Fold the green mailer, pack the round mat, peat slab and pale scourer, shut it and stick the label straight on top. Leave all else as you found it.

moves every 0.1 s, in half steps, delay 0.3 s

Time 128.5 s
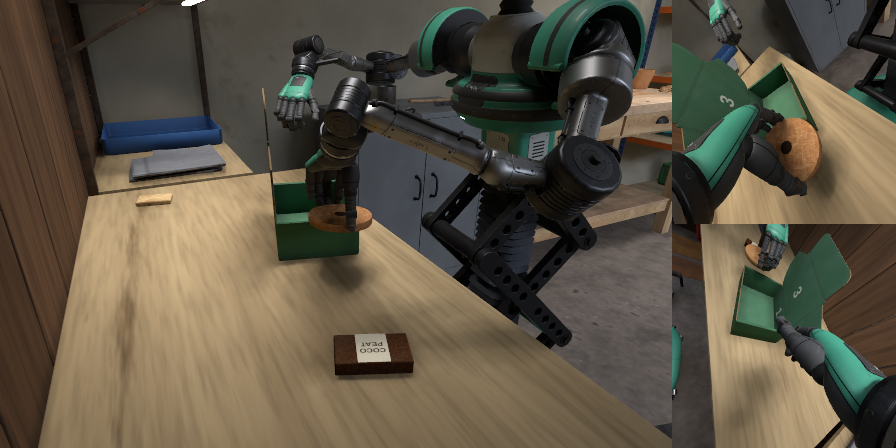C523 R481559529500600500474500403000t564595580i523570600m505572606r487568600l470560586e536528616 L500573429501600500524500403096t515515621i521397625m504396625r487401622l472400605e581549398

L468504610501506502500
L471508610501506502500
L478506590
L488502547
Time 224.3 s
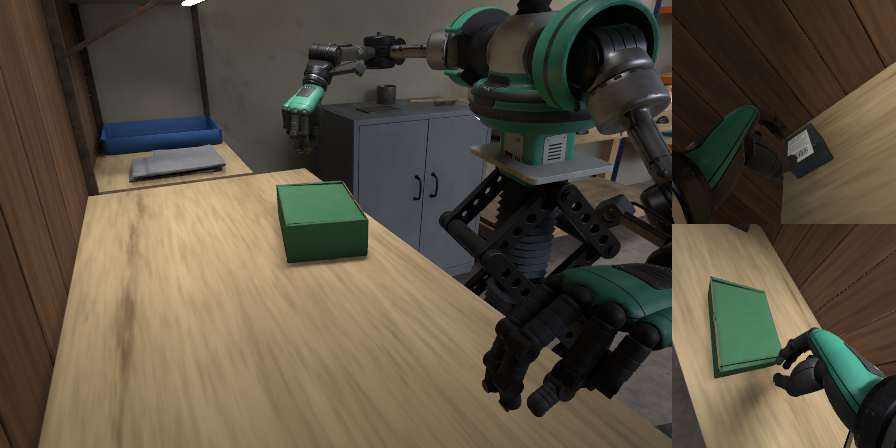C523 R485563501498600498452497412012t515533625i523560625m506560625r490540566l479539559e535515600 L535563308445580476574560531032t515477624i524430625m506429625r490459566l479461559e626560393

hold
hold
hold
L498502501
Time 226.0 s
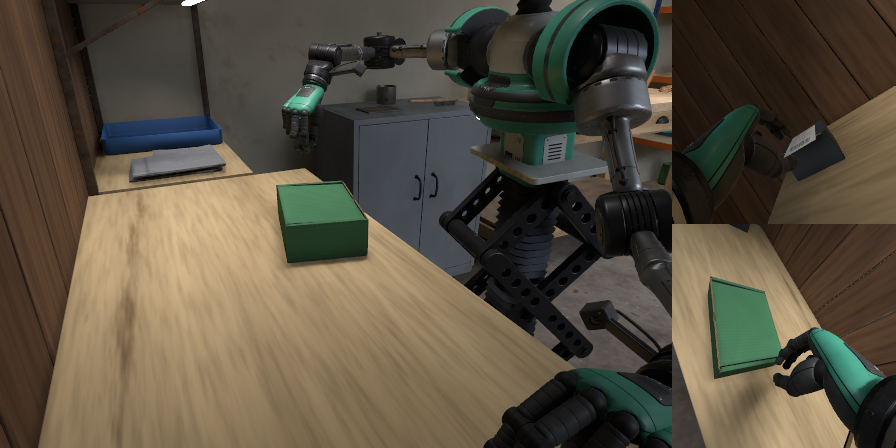C523 R485563501498600498452497412012t515533625i523560625m506560625r490540566l479539559e535515600 L532578302427560467554580525032t515477624i524430625m506429625r490459566l479461559e613567399

L484502492497500502500
hold
L504500502
hold
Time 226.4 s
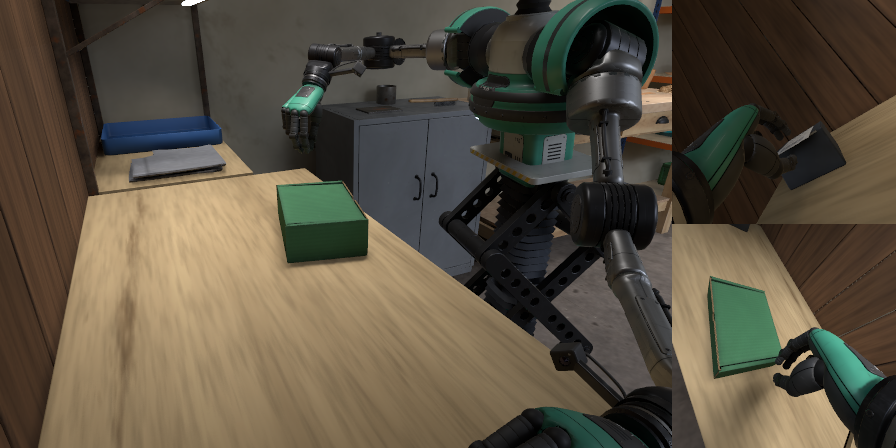C523 R485563501499600498452497412012t515533625i523560625m506560625r490540566l479539559e535515600 L524581299423553465548585522032t515477624i524430625m506429625r490459566l479461559e602562396

hold
hold
Lt500498500i500503500m500503500
Lt500496500i500505500m500505500
Li500505500m500505500
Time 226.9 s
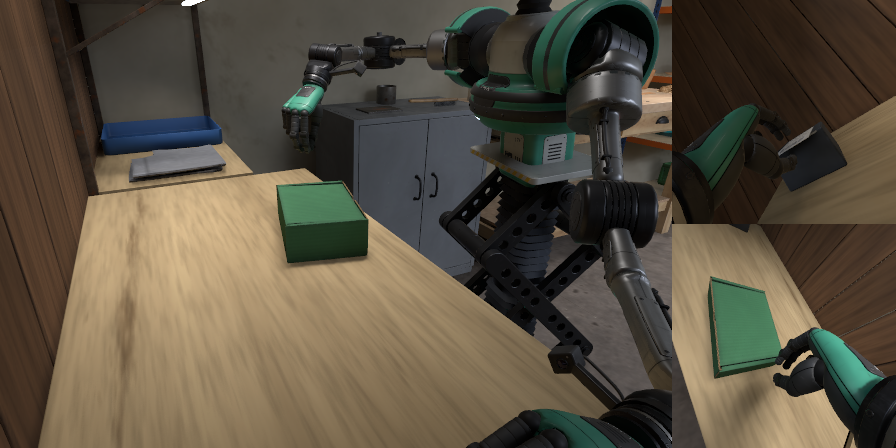C523 R485563501498600498452497412012t515533625i523560625m506560625r490540566l479539559e535515600 L524581298422552465548585521032t515477624i524430625m506429625r490459566l479461559e601561395

Lt500497500i500505500m500505500
Lt499497500i500505500m500505500
Lt499497500i500505500m500505500
Lt500496500i500505500m500505500
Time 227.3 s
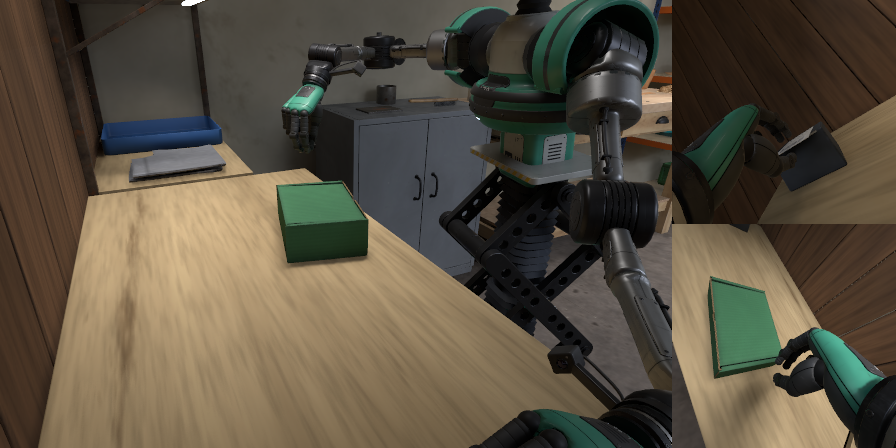C523 R485563501498600498452497412012t515533625i523560625m506560625r490540566l479539559e535515600 L524581298423552465548585521024t516473624i524434625m506434625r490459566l479461559e601561395

Lt500496500i500505500m500505500
Lt500496500i500505500m500505500
Lt500496500i500506500m500505500
Lt500496500i500506500m500505500
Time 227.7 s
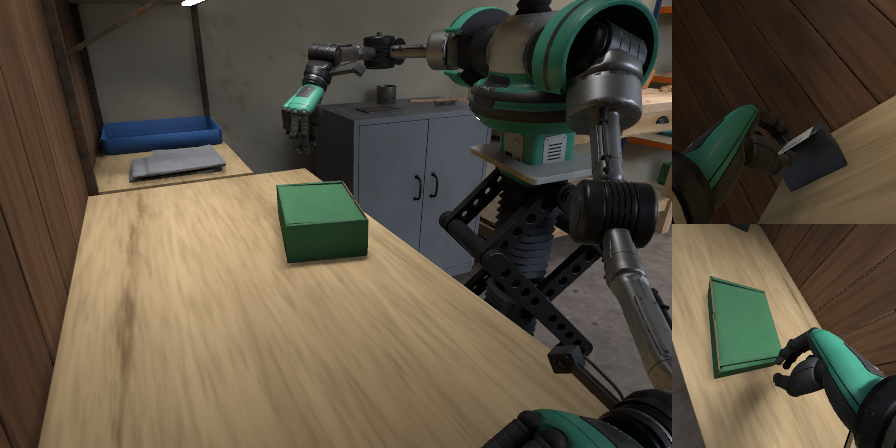C523 R485563501499600498452497412012t515533625i523560625m506560625r490540566l479539559e535515600 L524581298423552465548585521014t515469624i524441626m506441625r490459566l479461559e601561395

Lt500496500i500505500m500505500
Lt500496501
Lt500499500m500501499
Lt501492497i498505498m500504498r500500499l500500499
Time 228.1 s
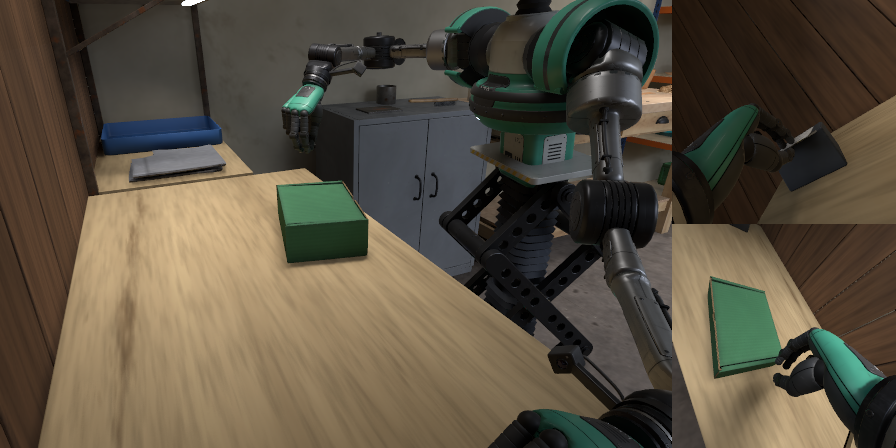C523 R485563501498600498452497412012t515533625i523560625m506560625r490540566l479539559e535515600 L524581298423552465548585521003t515465624i524447626m506447626r490459566l479461559e601561395

Lt502484493i497509496m499507495r500500497l500500497
L502498503t502479491i497511495m499509495
L501494502t502481492r500500497l501500497
L500490500t502483493i497511495m499510495r500500497l501499498
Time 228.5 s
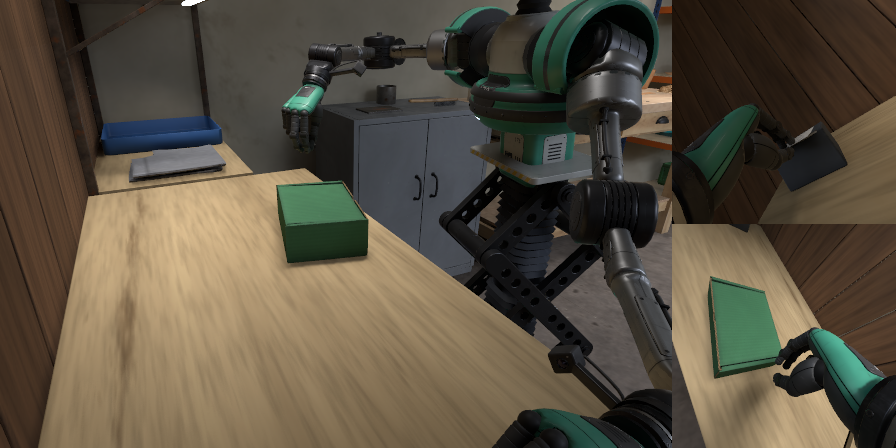C523 R485563501498600498452497412012t515533625i523560625m506560625r490540566l479539559e535515600 L524581298422552465548585521000t515463624i524449626m506449625r490459565l479461559e601561395

L497478500l501499498
L494466499502500499500r500500497l500500498
L496446498502500496500l500500498
L500428500504500492500r500499497l500500498
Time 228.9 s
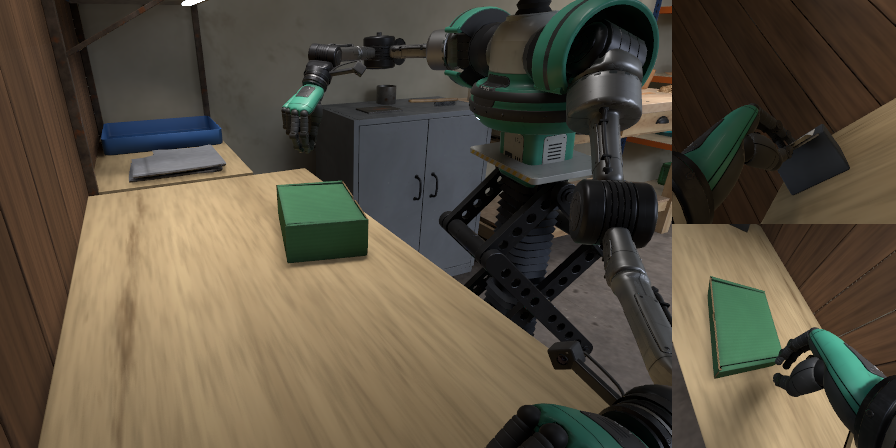C523 R485563501498600498452497412012t515533625i523560625m506560625r490540566l479539559e535515600 L523579298422552465548585521000t515461623i524450625m505450624r490460561l479460555e601561395

L509410506504500492500
L521402511504500492500
L533410517504500489500r499499498l500499499
L535426526506502488500e559488485
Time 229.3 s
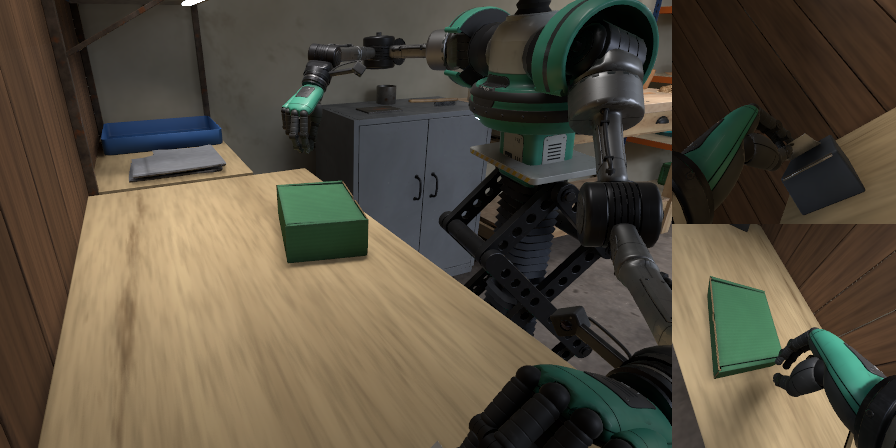C523 R485563501499600498452497412012t515533625i523560625m506560625r490540566l479539559e535515600 L522568297425556466551583523000t515460623i523450625m504450625r490459558l479460553e603561395

L518458557504514492500
L494484588503528498500
L479500607501536502500
L474500611501538502500
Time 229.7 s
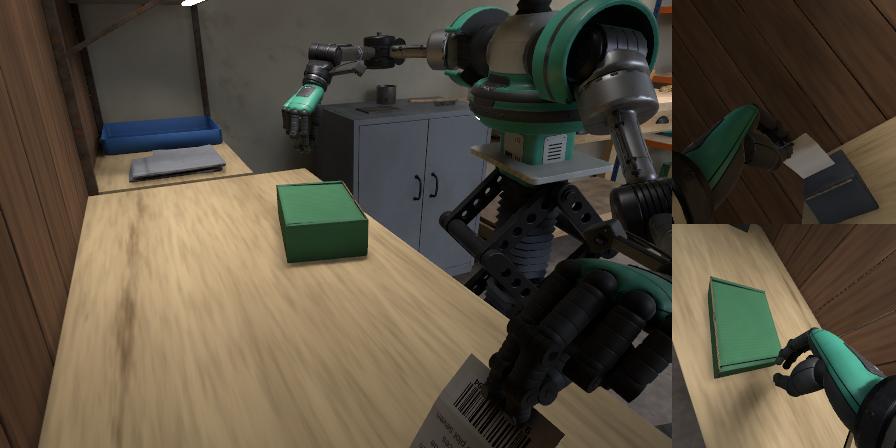C523 R485563501498600498452497412012t515533625i523560625m506560625r490540566l479539559e535515600 L528552301429562468557578525000t515460623i523450625m504450624r490458556l478459551e614561393

L474500611501540502500
L475500609501540502500
L477498608501540502500
L477500611501540502500e495508506
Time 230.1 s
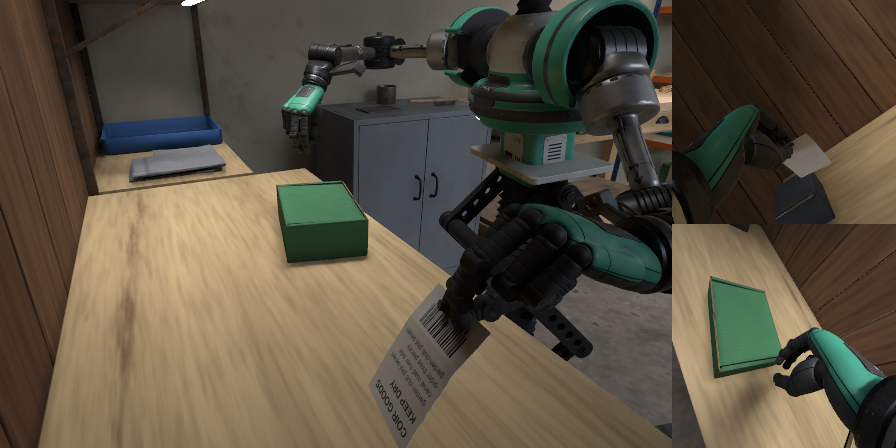C523 R485563501499600498452497412012t515533625i523560625m506560625r490540566l479539559e535515600 L524551320424563483561578513000t515460623i523450625m504450624r490458556l478459551e619565397

L474498611501540502500t501484494r500499499l500499499
L474500611501538502500
L475498609501538502500
L475500609500540500500
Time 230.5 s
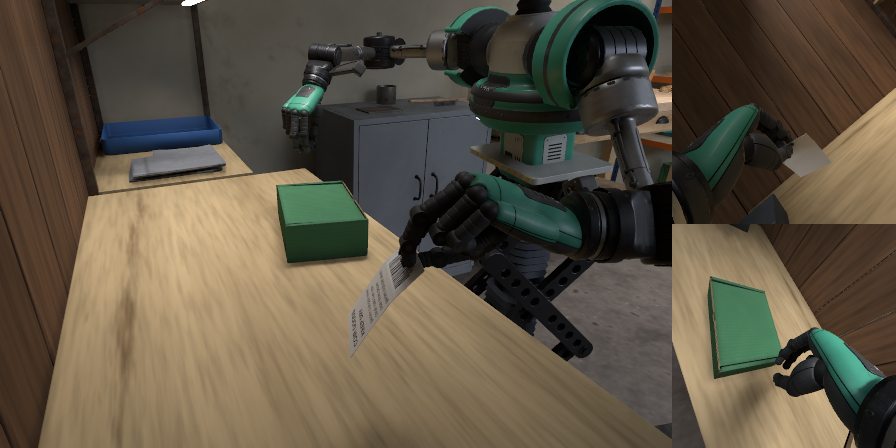C523 R485563501498600498452497412012t515533625i523560625m506560625r490540566l479539559e535515600 L518550345422563506562578495000t515460623i523450625m504450624r490458556l478459551e620567400

L474498608501540502500
L474500608501538502500
L473502609501538502500
L474504611500538500500
